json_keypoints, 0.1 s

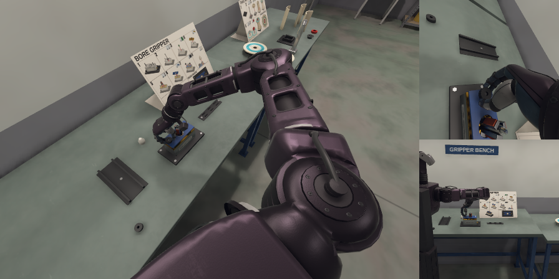R 484 -121 101, -5 -10 -99, 42 90 -11, 22, tips 12 19 104, 20 54 105, 5 54 106, -8 34 55, -18 33 50. Base. Camera 108 -44 617, 45 -33 -83, -60 -80 0
{"arm": {"points": [490.2, -108.5, 220.5, 475.6, -140.0, 103.7, 493.3, -101.9, 98.8], "thumb": [12.5, 19.2, 104.5], "index": [19.9, 54.4, 105.4], "middle": [5.0, 53.8, 105.7], "ring": [-7.9, 34.1, 55.0], "little": [-18.0, 32.8, 49.8]}, "base": [0.0, 0.0, 0.000]}

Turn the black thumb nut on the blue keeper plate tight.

{"arm": {"points": [493.6, -112.6, 219.7, 475.0, -130.2, 101.8, 493.1, -112.9, 99.1], "thumb": [13.4, 34.2, 100.9], "index": [19.0, 48.1, 103.3], "middle": [4.9, 45.3, 102.7], "ring": [-7.9, 34.1, 52.0], "little": [-17.5, 32.8, 48.4]}, "base": [0.1, 0.1, 0.000]}
